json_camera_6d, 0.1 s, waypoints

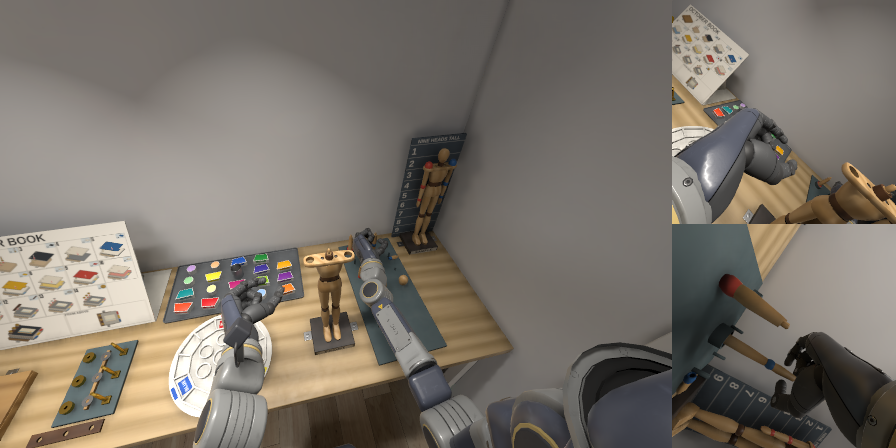R 131 36 843, 58 -53 61, -81 -41 42, 13, tips 17 27 107, 17 66 108, 7 44 69, -10 42 60, -22 40 55. L -133 126 521, 44 -32 84, 88 32 -34, 17, tips 15 -24 124, 15 -69 126, 6 -43 75, -10 -40 66, -22 -39 60. Base. Camera 1526, 0 -73 -69
{"right": {"position": [0.131, 0.036, 0.843], "rotation": [-0.030, 0.741, 0.671, -0.811, -0.410, 0.417], "gripper": 0.013, "thumb": [0.017, 0.027, 0.107], "index": [0.017, 0.066, 0.108], "middle": [0.007, 0.044, 0.069], "ring": [-0.010, 0.042, 0.060], "little": [-0.022, 0.040, 0.055]}, "left": {"position": [-0.133, 0.126, 0.521], "rotation": [0.161, -0.890, -0.427, 0.884, 0.322, -0.339], "gripper": 0.017, "thumb": [0.015, -0.024, 0.124], "index": [0.015, -0.069, 0.126], "middle": [0.006, -0.043, 0.075], "ring": [-0.010, -0.040, 0.066], "little": [-0.022, -0.039, 0.060]}, "base": [0.000, 0.000, 0.000]}

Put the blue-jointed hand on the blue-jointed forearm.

{"right": {"position": [0.125, 0.041, 0.833], "rotation": [-0.030, 0.740, 0.672, -0.811, -0.411, 0.417], "gripper": 0.014, "thumb": [0.017, 0.027, 0.107], "index": [0.017, 0.066, 0.108], "middle": [0.007, 0.044, 0.074], "ring": [-0.010, 0.040, 0.065], "little": [-0.021, 0.039, 0.059]}, "left": {"position": [-0.133, 0.126, 0.521], "rotation": [0.159, -0.890, -0.427, 0.887, 0.318, -0.333], "gripper": 0.018, "thumb": [0.015, -0.024, 0.124], "index": [0.015, -0.069, 0.126], "middle": [0.006, -0.044, 0.074], "ring": [-0.010, -0.040, 0.066], "little": [-0.021, -0.039, 0.060]}, "base": [0.000, 0.000, 0.000]}
